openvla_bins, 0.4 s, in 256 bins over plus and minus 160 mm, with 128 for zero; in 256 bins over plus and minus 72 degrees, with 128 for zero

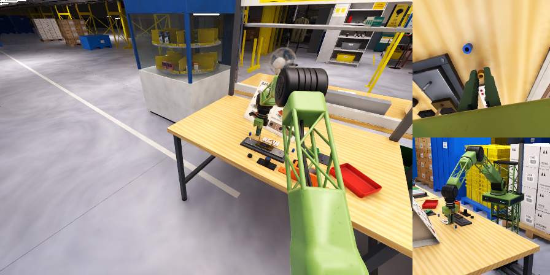R 342 -13 1143, 0 82 57, 62 -45 64, 13. Base. Camera 666, 0 -82 -58

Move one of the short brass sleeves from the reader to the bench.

128 138 134 129 128 128 59 128 128 128
